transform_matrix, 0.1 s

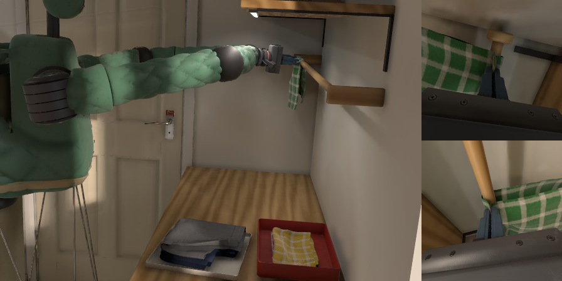R 1002 382 1374, 100 5 -8, -8 2 -100, 2. L 1063 571 1372, 99 -10 -7, 7 -2 100, 3. Base. Camera 249 -1641 1529, 19 95 -23, 98 -19 5
right matrix: 0.047 -0.083 0.995 1.002 -0.999 0.019 0.048 0.382 -0.023 -0.996 -0.082 1.374; gripper: 0.002
left matrix: 0.097 0.066 0.993 1.063 0.995 -0.019 -0.096 0.571 0.012 0.998 -0.068 1.372; gripper: 0.003
base: 0.000 0.000 0.000

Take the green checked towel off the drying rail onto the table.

right matrix: 0.047 -0.084 0.995 1.003 -0.999 0.019 0.048 0.381 -0.023 -0.996 -0.083 1.373; gripper: 0.000
left matrix: 0.097 0.066 0.993 1.061 0.995 -0.020 -0.096 0.571 0.013 0.998 -0.068 1.370; gripper: 0.000
